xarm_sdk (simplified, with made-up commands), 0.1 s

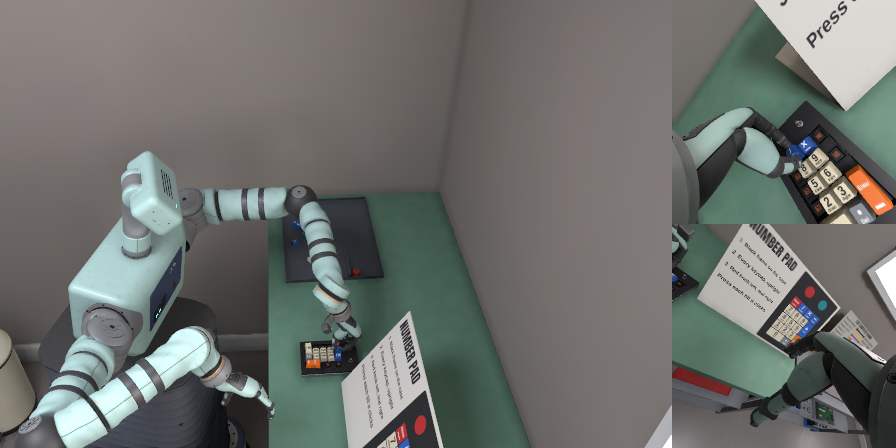R 420 -283 223, 0 0 -100, 100 0 0, 81, tips 13 -10 103, 18 89 104, 3 90 105. L 552 63 39, -33 -10 -94, -90 -28 35, 7, tips 14 -23 104, 13 -49 105, 6 -37 58. Camera 722 -985 1331, -14 76 -63, 98 21 3
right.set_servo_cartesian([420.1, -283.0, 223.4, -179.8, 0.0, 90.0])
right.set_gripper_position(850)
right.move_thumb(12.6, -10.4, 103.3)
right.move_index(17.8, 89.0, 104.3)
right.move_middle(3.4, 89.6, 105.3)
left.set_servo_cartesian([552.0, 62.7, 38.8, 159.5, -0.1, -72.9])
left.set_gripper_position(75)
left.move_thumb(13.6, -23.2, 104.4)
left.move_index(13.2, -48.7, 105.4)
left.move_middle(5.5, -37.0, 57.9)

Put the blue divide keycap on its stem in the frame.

right.set_servo_cartesian([420.2, -282.8, 223.5, -179.8, 0.0, 89.9])
right.move_thumb(12.6, -10.3, 103.3)
left.set_servo_cartesian([551.8, 62.2, 38.3, 159.5, -0.1, -72.9])
left.set_gripper_position(48)
left.move_thumb(13.6, -24.2, 104.4)
left.move_index(13.2, -47.7, 105.4)
left.move_middle(5.5, -37.0, 56.9)
